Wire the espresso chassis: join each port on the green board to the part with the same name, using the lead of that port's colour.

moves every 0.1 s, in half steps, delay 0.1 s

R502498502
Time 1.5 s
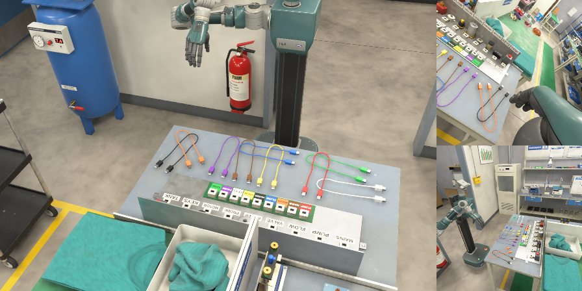C543 R470714617500600501466501406096t515488623i521606624m504606625r487607622l472604602e445709701

R504494501
R504482501e501484506
R504466501e499470504
R502452502e501458504
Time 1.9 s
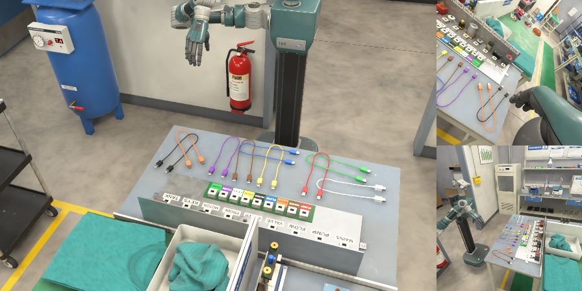C543 R470711617501600501466501406096t515488623i521606624m504606625r487607622l472604602e445708701

R502448502e500456498
R502448502e500454502
R504450501e501454504
R504454501e501454504
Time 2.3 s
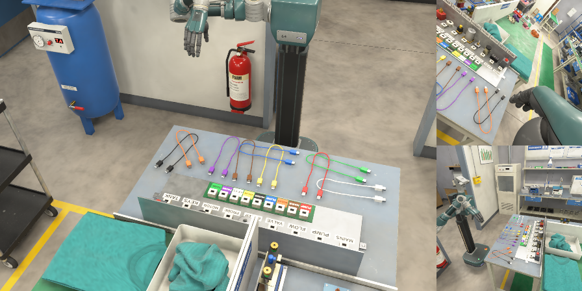C543 R470701617501600501466501406096t515488623i521606624m504606625r487607622l472604602e445700700

R502458502e499458506
R502456500e499456506
R502454502e500454508
R504456501e500452510
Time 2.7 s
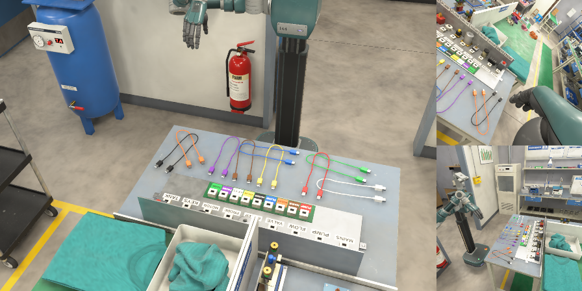C543 R470692617501600501466501406096t515488623i521606624m504606625r487607622l472604602e445690700

R504468501e501458516
hold
hold
hold
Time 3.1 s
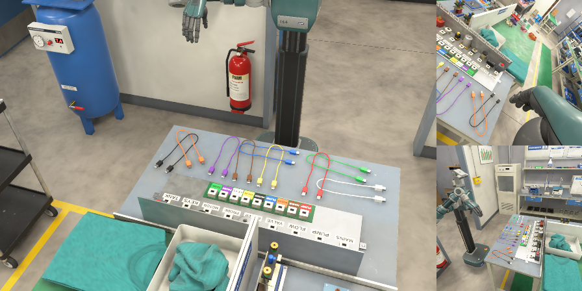C543 R470687617500600501466501406096t515488623i521606624m504606625r487607622l472604602e445682701

R504496501
hold
hold
Ri499500500m500495500r500499500
Ri497500500m500471496r500482501l500495503
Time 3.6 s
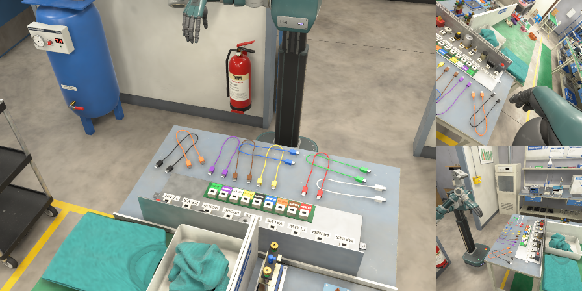C543 R470687617501600501466501406096t515488623i521606624m504606625r487607622l472604602e445683701

Ri495500500m501446477r501452490l503467506
Ri495500500m502447460r502438461l507440489
Rm502469455r502456449l507443460
Rm501490471r501482461l502470455
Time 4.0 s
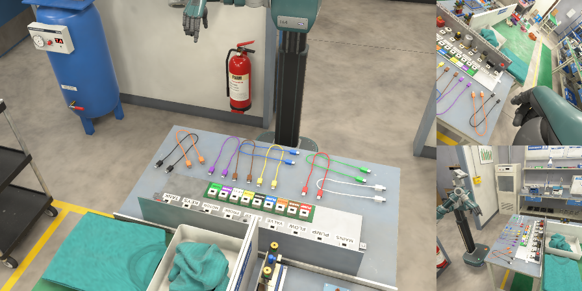C543 R470687617501600501466501406076t515488623i516605624m505554604r488558610l476569608e445683701

Rr501498480l500495471
Rl501501489
Rr500500495l501500495
Rr500500498l501500498
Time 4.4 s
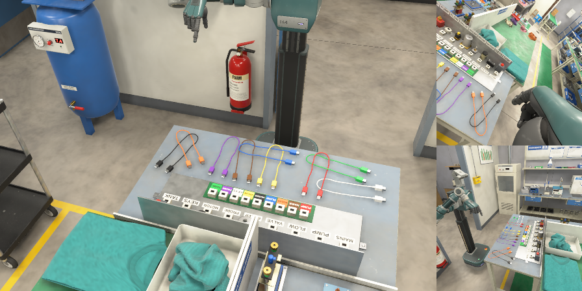C543 R470687617501600501466501406072t515488623i515605624m506544575r490540568l478539563e445683701

Rl500500499
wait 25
B501501500
B503505500
B508513500
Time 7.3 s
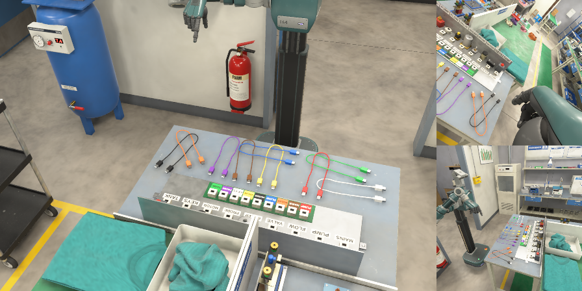C543 R470687617501600501466501406072t515488623i515605624m506544575r490540566l478539560e445683700

B514522500
B520531501
B524538501
B528544501
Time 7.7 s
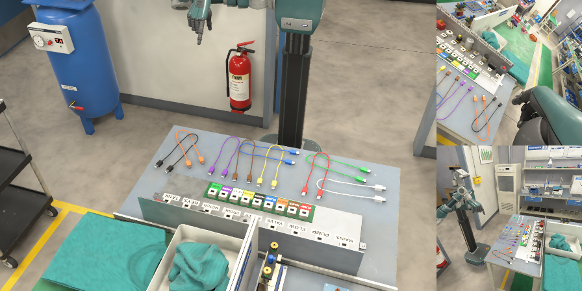C543 R476687610501600501466501406072t515488623i515605624m506544575r490540566l478539560e450683693

B532550500
B535555501
B537558501
B538560501
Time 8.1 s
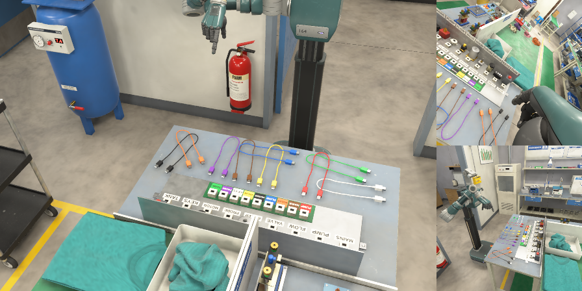C543 R490687592501600501466501406072t515488623i515605624m506544575r490540566l478539560e465683674

B539562501
B540562501
B539561501
B538559500
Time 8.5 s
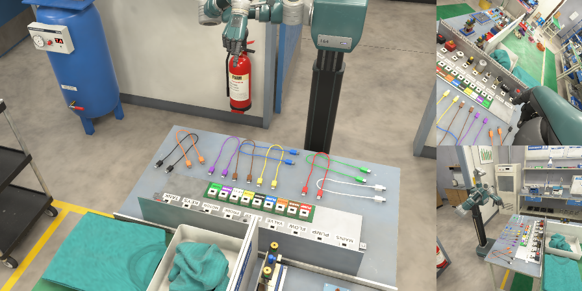C543 R509687568501600501467501406072t515488623i515605624m506544575r490540566l478539560e483683651

B535555500
B532551501
B528545501
B525539501
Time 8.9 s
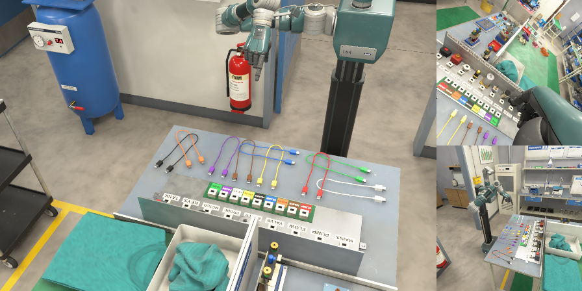C543 R526687546500600501467501406072t515488623i515605624m506544575r490540566l478539560e500683630

B520531500
B515523500
B509515500
B504507500
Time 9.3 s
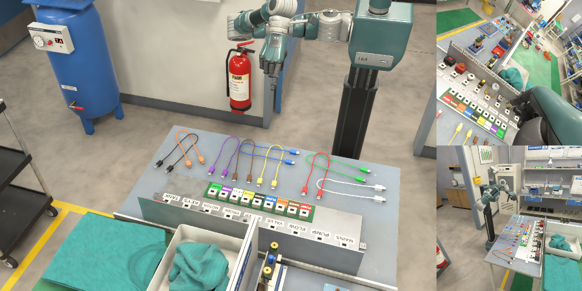C543 R536687533500600501467501406072t515488623i515605624m506544575r490540566l478539560e510683617

hold
hold
hold
hold
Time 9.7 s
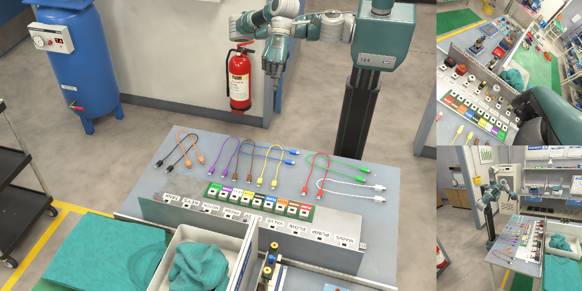C543 R537687532501600501467501406072t515488623i515605624m506544575r490540566l478539560e511682616

hold
hold
hold
hold
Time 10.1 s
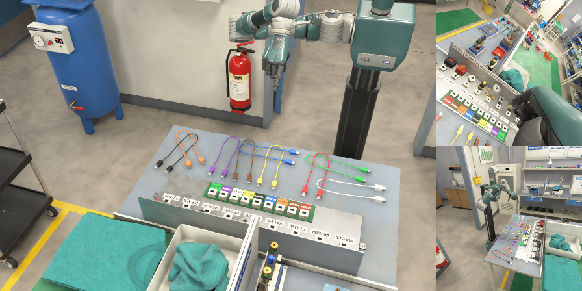C543 R537687532501600501467501406072t515488623i515605624m506544575r490540566l478539560e511683615

E499501
E483511
E455530
E421551
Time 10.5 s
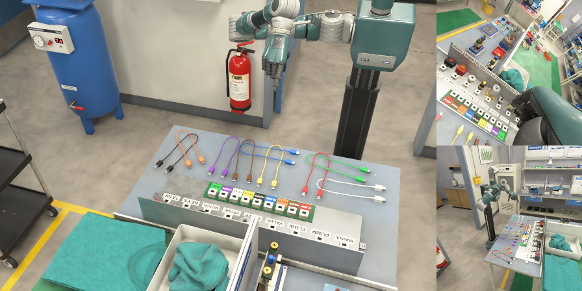C543 R537687532501600501467501406072t515488623i515605624m506544575r490540566l478539560e511683615

E397567
E393570
E411558
hold
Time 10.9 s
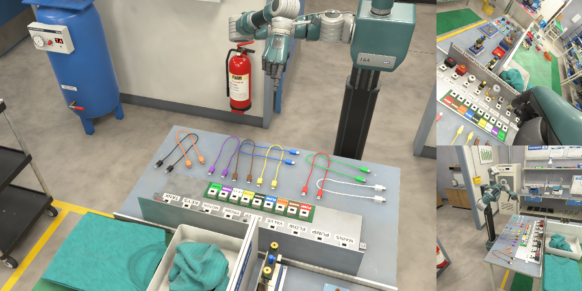C543 R537687532501600501467501406072t515488623i515605624m506544575r490540566l478539560e511683615

hold
hold
hold
hold
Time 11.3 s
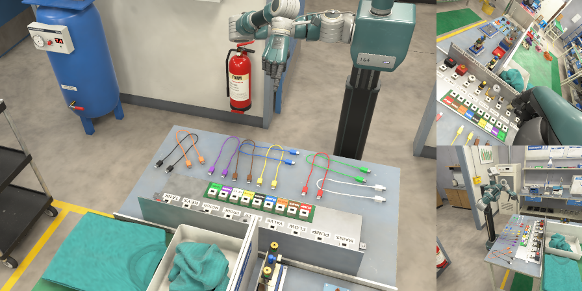C543 R537687532501600501467501406072t515488623i515605624m506544575r490540566l478539560e511683615

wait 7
R506500500
R514504495499500493500
R529514490501498483500
R546522485501498472500
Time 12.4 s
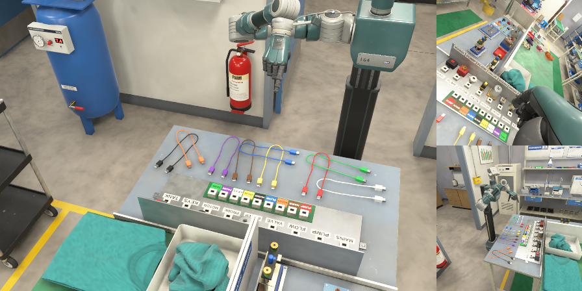C543 R539687531504600501467502406072t515488623i515605624m506544575r490540566l478539560e511683615

R562528482502498460500
R577530478502500449500e498510504
R592532479504504436500e501512504
R604528481509508424500e501514504
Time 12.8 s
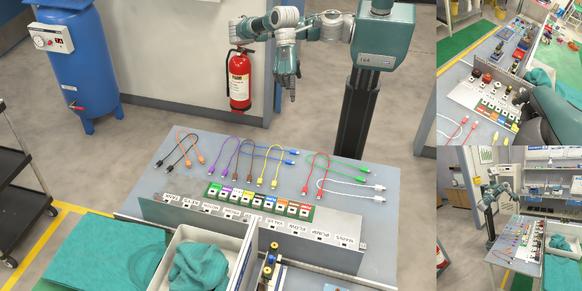C543 R553693527533594503470513406072t515488623i515605624m506544575r490540566l478539560e511685613

R611518480517514412500e500516503
R613506478526520401500
R606492477535528390500
R592480470545534383500e501526501
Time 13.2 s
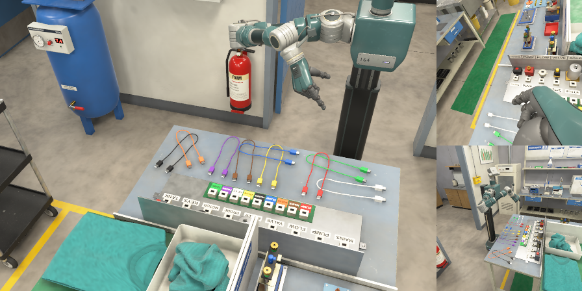C543 R577695522583556506477543413072t515488623i515605624m506544575r490540566l478539560e511688612

R568472459557540378500e501526504
R544470447565546376500e504530499
R516478434575548375500e504532499
R494494425582550376500e504530496
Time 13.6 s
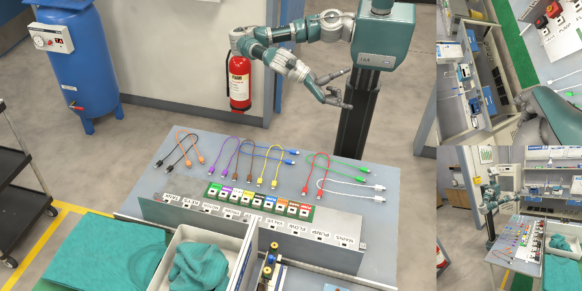C543 R589686510592467477517583448072t515488623i515605624m506544575r490540566l478539560e512695611

R474516421585550379500e506528492
R465544423588548385500
R461572430589548392500
R462596443590546399500
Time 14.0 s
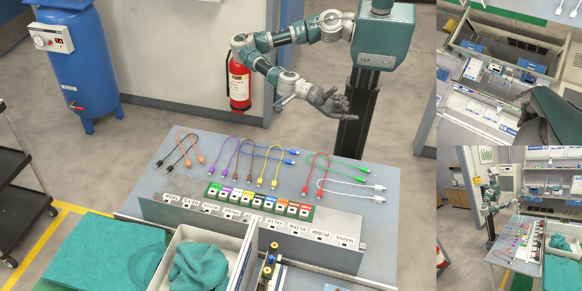C543 R581691494541442429566572479072t515488623i515605624m506544575r490540566l478539560e513700610

R469616460586544408500
R478632479583542416500
R490640498581542426500e509530492
R499638514580538436500e509528492
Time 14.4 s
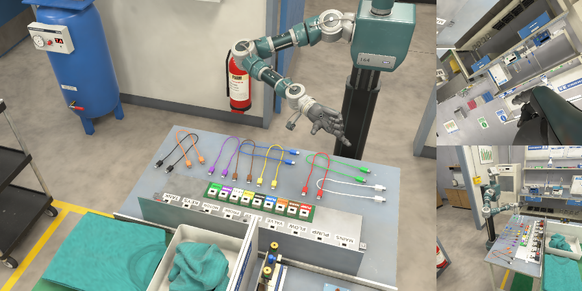C543 R573717486488488401594529485072t515488623i515605624m506544575r490540566l478539560e514706607

R508632530573534444500e507522493
R515620540566530454500
R519602545557526464500
R519584545548522473500
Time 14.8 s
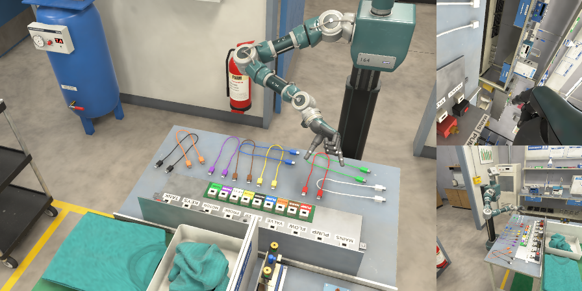C543 R574746493471543415595504470072t515488623i515605624m506544575r490540566l478539560e516711605

R517562539538518479500
R513542529528512486500
R510524517516506491500
hold
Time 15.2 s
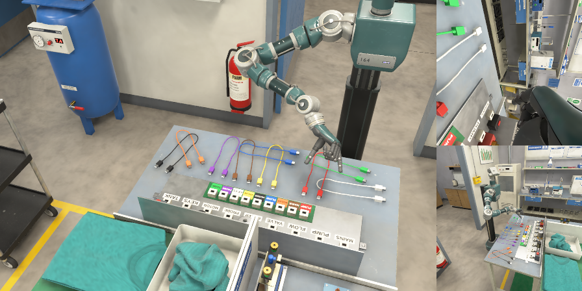C543 R576759501470567432592500460072t515488623i515605624m506544575r490540566l478539560e517714605

hold
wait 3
R503498503
hold
R504498502
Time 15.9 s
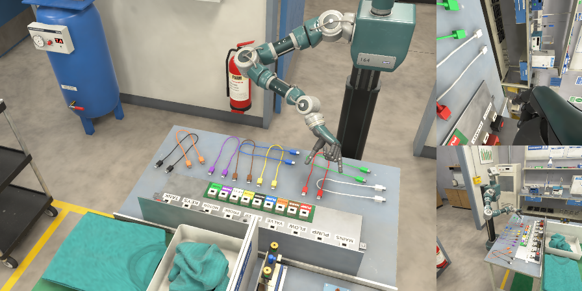C543 R576759501470568433591500459072t515488623i515605624m506544575r490540566l478539560e517714605

hold
hold
hold
R503530503t500502501i500492502
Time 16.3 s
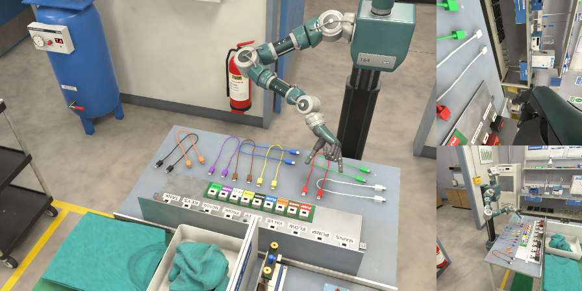C543 R577759501470568433591500459072t515488623i515605624m506544575r490540566l478539560e517714604

R503564503t500507502i500487502
R503596503501500501500t500512501i500484501
R501604499t500513501i500488500
R503588500i500490500
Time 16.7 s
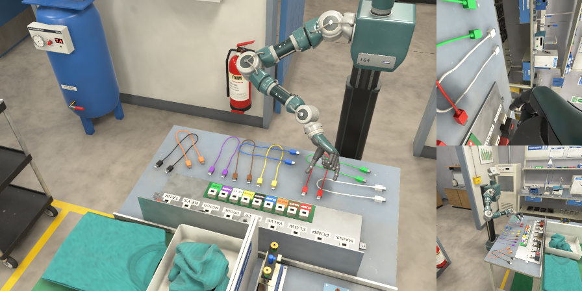C543 R577773501470568433591500459056t515496625i515590626m506544575r490540566l478539560e519719605

R501560501i500488500
R501530501i500488500
Rt500502498i500490500
Rt500507499
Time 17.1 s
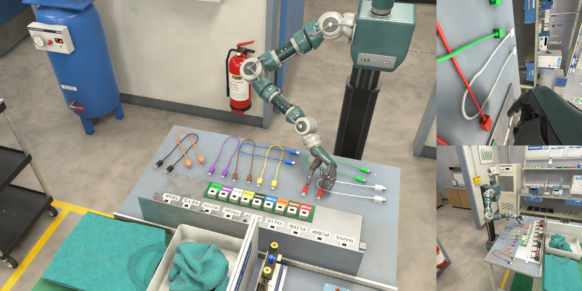C543 R577784501470568433591500460041t515504625i515575626m506544575r490540566l478539560e523726606

Rt500510500
Rt500511500
R504504502t500512500
R508518500504498499500t500502500i500495499m500500499l500500499
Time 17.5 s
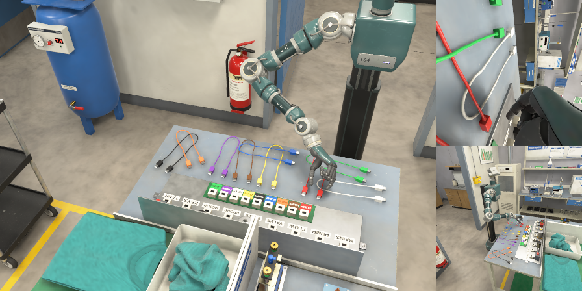C543 R577784501470568433591500459029t515515625i515573626m506544575r490540566l478539560e523726606

R511532501509496498500t500499500i500499500
R508534500t500503500i500498500
R506530500m500500501
R504524502t500506500
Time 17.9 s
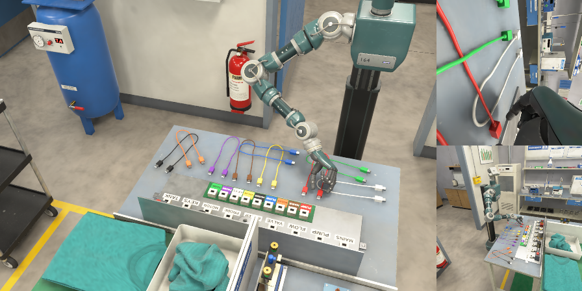C543 R578790501472571435592501461024t515518625i515571626m506544574r490540566l478539559e524727603

R503516500t500503499i500496499m501500500
R503508500t500501500i500499500
R503504500t500501500
Rt500505499i500496499m500500499r500500499
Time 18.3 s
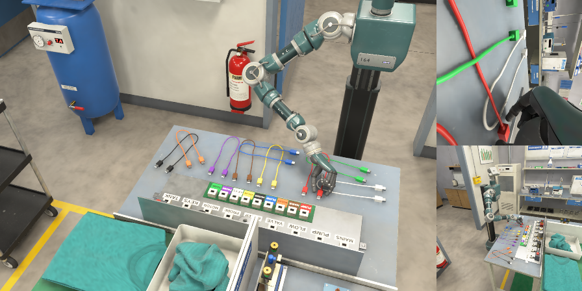C543 R578793501472571435592501461019t515522624i516569625m507544574r490540566l478539559e525729603

Rt499500500i499500500m499500500r500500499
Rt500501500i500499500r500500501
Rt500504499i500496499m500500499r500500499l501500499
Rt500502500i500498500m500500501r500500501l501500500
Rt500503500i500497500
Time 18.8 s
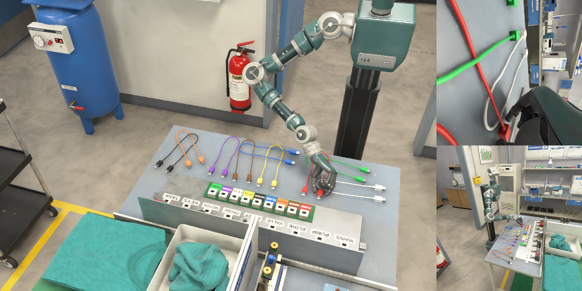C543 R578794501472571435592501461015t515525624i515567625m506543573r490540566l478539559e525730603

Rt500502501i500498501r500500501l500500501
Rt500503500i500497500
Rt500504500i500496500
Rt499504500i500495500
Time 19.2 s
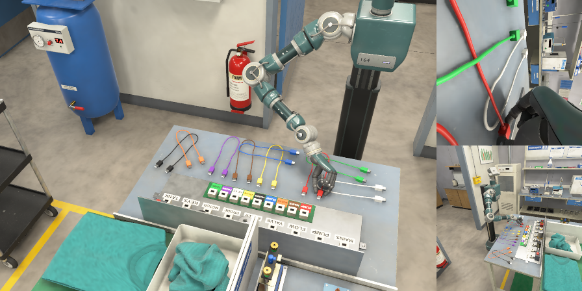C543 R578794501472571435592501461010t515529624i515563625m506543574r490540566l479539560e525730603

hold
Rt500499500i500499500
Rt501505498i501495498m500500499r500500499l500500499
Rt502510497i502491497m500500497r500500497l501500497
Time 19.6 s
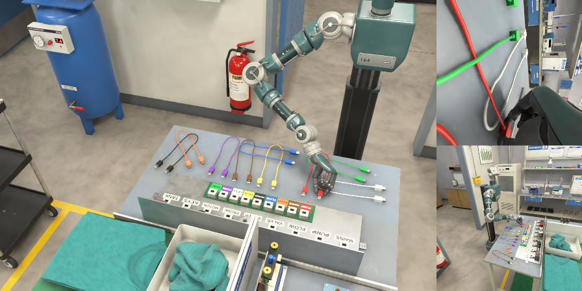C543 R578794501472571435592501461008t515530624i515561626m506543574r490540566l479539560e525730603

Rt502513496i502489496
Rt501512497m500500497r500500497l501501497
Ri501489496m500500497r500500497l501500497
Rm500500497r500500497l501500498
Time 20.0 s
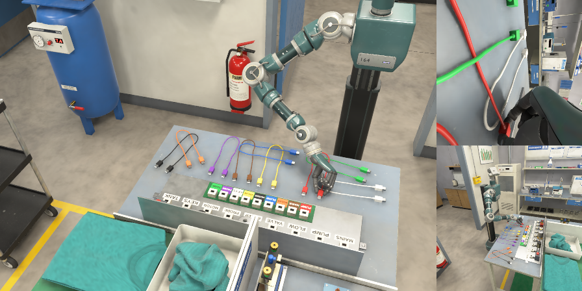C543 R578794501472571435592501461005t515532624i516560625m506544571r490540562l479539556e525730603

Rm500500497r500500497l500500498
Rt501512496m500500497r500500497l500500498
R503486503t501513496i502488496m500500497l500500498
R503468503m500500497r500501498l500501498
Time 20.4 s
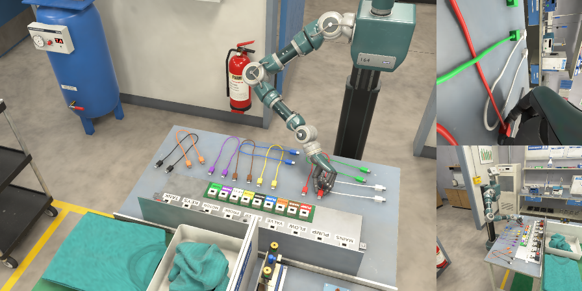C543 R578794501472571435592501461005t515532624i516560625m506544567r490540559l479539553e525730603

R504438504501502499500m500500497r500501498
R504414507506504497500m500500497
R507396510515510492500m500501498r500501499l500501499
R506394513522518488500
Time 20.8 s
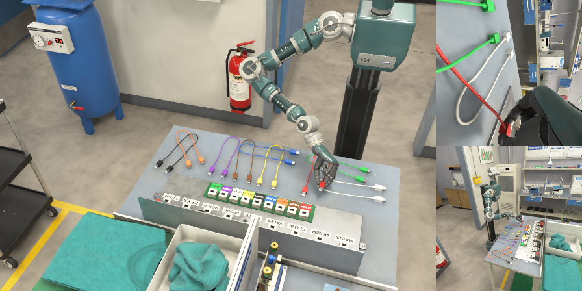C543 R579777503472574439591500458005t515532624i516560625m507544563r490541557l479541552e521721603

R508394515531524483500
R509394516536530478500r499501499l500501500
R508392517541534474500
R509394519543536469500e490452466
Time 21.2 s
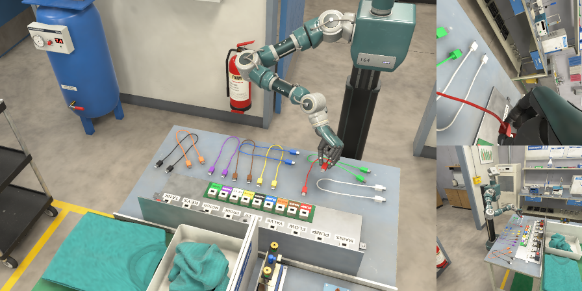C543 R580759506473588460582500443005t515532624i516560625m507545563r490542556l478542551e518714599

R509394519541536465500e490452471
R506396519539538462500
R503398519534536461500
R502396517532536460500
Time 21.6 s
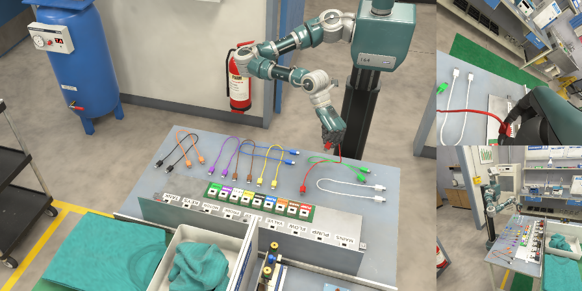C543 R581738511490599492565500424005t515532624i516560625m507545563r490542556l478542551e516705593

R502396514527534459500
R502396514526536457500
R499398511524536452500
R497400511522540447500
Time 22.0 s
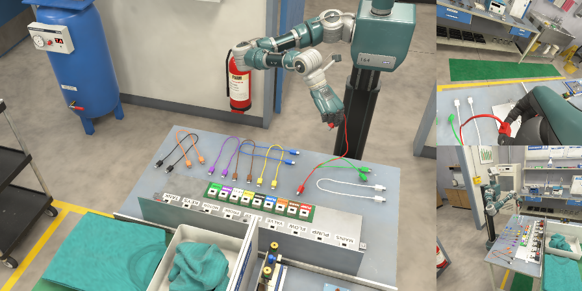C543 R582717514520597510543500410005t515532624i516560625m507545563r490542556l478542551e515699592

R495400510520540444500
R497400508515542443500e488478546
R498400507510540442500
R497402508507538445500
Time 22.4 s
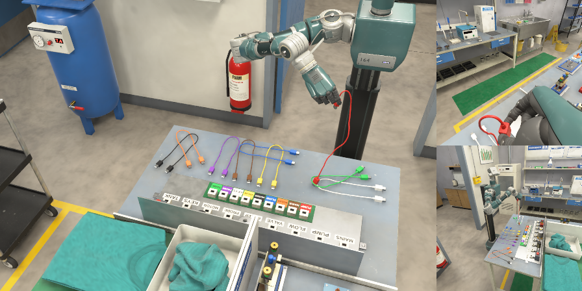C543 R582693515563577507512500401005t515532624i516560625m507545563r490542556l478542551e512693601

R498402507502534449500
R498402504499532455500
R501400501497526464500
R501400501497518473500
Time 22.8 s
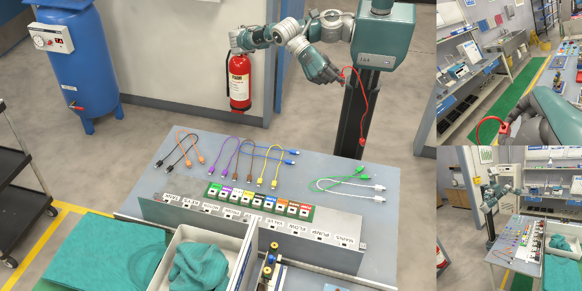C543 R582675516583556493491500400005t515532624i516560625m507545563r490542556l478542551e512691607

R503408500498512483500
R503420500
R504440499
R503458500t503513496r500501499
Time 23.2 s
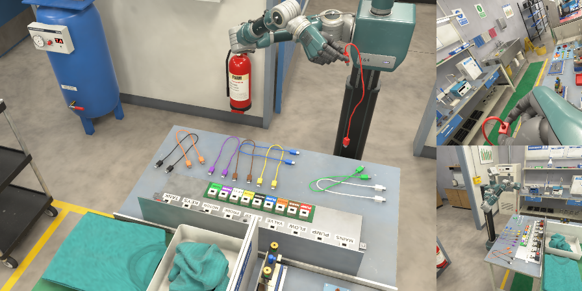C543 R582657515587547486484500401005t515532624i516560625m507545563r490542556l478542551e512687603

R503478500
hold
R504498502499500499500
hold
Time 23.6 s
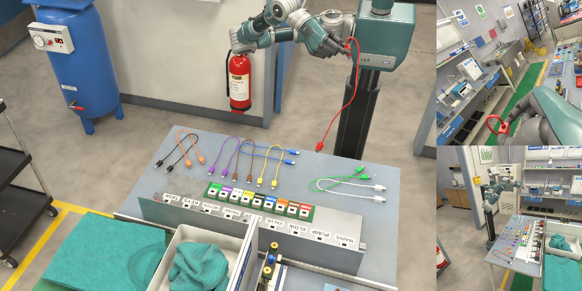C543 R581653515587547486484500401005t516532624i516560625m507545563r490543556l478542551e512686600

hold
hold
hold
hold
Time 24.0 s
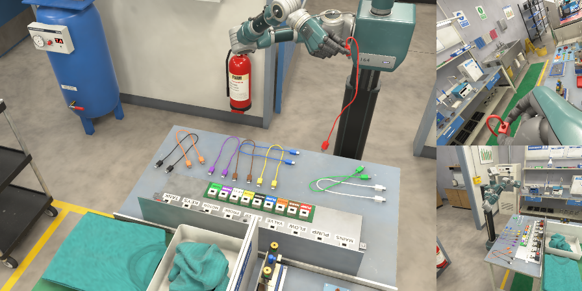C543 R581653515587546486484500401005t516532624i516560625m507545563r490543556l478542551e512686600

R506500503
hold
hold
Rt501513496
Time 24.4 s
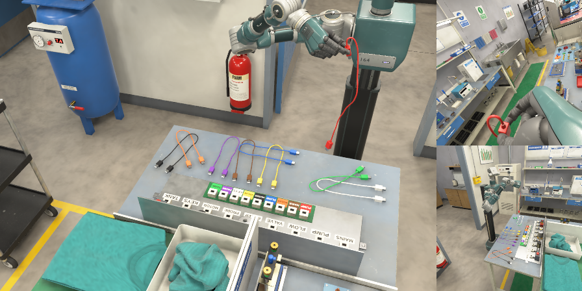C543 R582653515587546486484500401005t516532624i516560625m507545563r490543556l478542551e512686600

hold
hold
hold
hold
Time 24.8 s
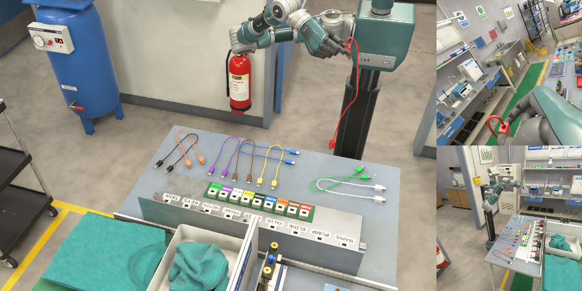C543 R582653515587546486484500401005t516532624i516560625m507545563r490543556l478542551e512686600

hold
hold
hold
hold
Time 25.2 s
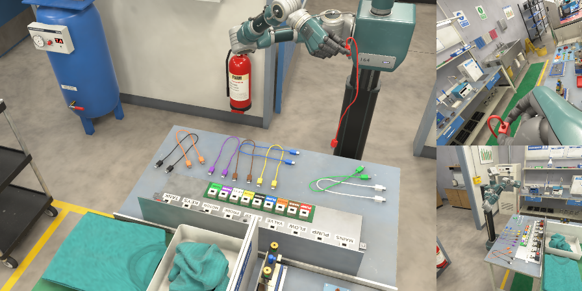C543 R582653515587546486484500401005t516532624i516560625m507545563r490543556l478542551e512686600

hold
hold
hold
hold
